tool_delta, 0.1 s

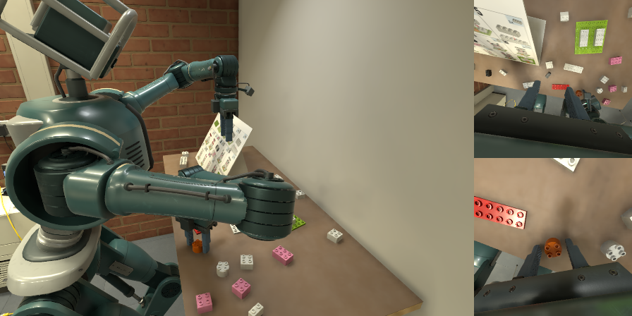R -110 509 572, 1 100 0, 85 -1 -53, 48. L -34 252 788, -1 100 0, 30 0 -95, 49. Base. Camera 1287, 0 39 92, 100 0 0

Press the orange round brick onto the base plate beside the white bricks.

R500500500500500500474 B500500500
